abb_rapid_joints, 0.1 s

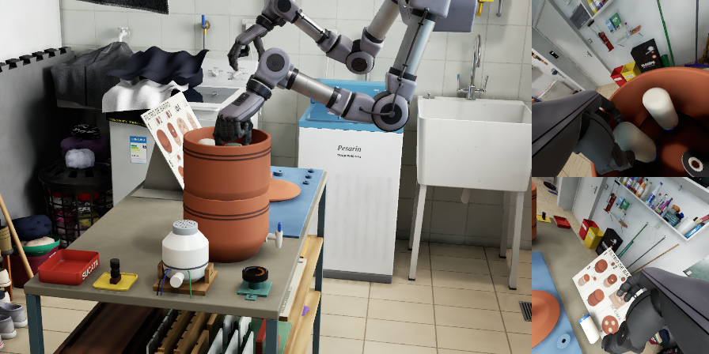R joints 17 27 112 38 -90 -7, 531 -350 385, 0 0 -100, 94 35 0, 66, tips 15 6 125, 24 87 126, 5 87 126, -11 40 66, -27 38 59. L joints 10 4 104 -16 -83 32, 510 350 293, -1 0 -100, -82 -57 1, 27, tips 15 -17 124, 23 -74 125, 5 -43 69, -11 -41 60, -27 -38 55. Torso joints 743. Base. Camera 344 2094 754, 5 -96 -29, -100 -5 2
T_ROB_R: MoveAbsJ [17.4,27.0,111.8,37.7,-89.7,-6.6], vmax, fine, tool0;
T_ROB_R: g_MoveTo 66.2;
T_ROB_R: Set_thumb [15.4,6.3,124.6];
T_ROB_R: Set_index [24.2,87.5,125.5];
T_ROB_R: Set_middle [5.0,87.5,125.7];
T_ROB_R: Set_ring [-11.3,40.0,66.0];
T_ROB_R: Set_little [-27.0,37.6,59.3];
T_ROB_L: MoveAbsJ [10.0,4.1,103.6,-16.3,-83.1,32.4], vmax, fine, tool0;
T_ROB_L: g_MoveTo 27.0;
T_ROB_L: Set_thumb [14.7,-16.6,124.3];
T_ROB_L: Set_index [22.9,-73.9,125.2];
T_ROB_L: Set_middle [5.0,-43.3,68.7];
T_ROB_L: Set_ring [-11.5,-40.5,60.3];
T_ROB_L: Set_little [-27.1,-37.6,54.9];
Set_torso [743.3];
Set_base [0.0,0.0,0.0];

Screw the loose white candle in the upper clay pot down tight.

T_ROB_R: MoveAbsJ [17.5,27.0,111.8,37.6,-89.8,-6.7], vmax, fine, tool0;
T_ROB_R: g_MoveTo 65.9;
T_ROB_R: Set_thumb [15.4,5.8,124.6];
T_ROB_R: Set_index [24.3,87.3,125.5];
T_ROB_R: Set_middle [5.0,87.6,125.7];
T_ROB_R: Set_ring [-11.3,39.9,65.9];
T_ROB_R: Set_little [-27.2,37.4,59.2];
T_ROB_L: MoveAbsJ [7.4,14.3,107.8,8.8,-78.5,10.6], vmax, fine, tool0;
T_ROB_L: g_MoveTo 12.3;
T_ROB_L: Set_thumb [16.8,-35.0,121.3];
T_ROB_L: Set_index [22.0,-57.2,121.5];
T_ROB_L: Set_middle [5.0,-43.3,66.7];
T_ROB_L: Set_ring [-11.5,-40.5,58.2];
T_ROB_L: Set_little [-27.1,-37.6,53.7];
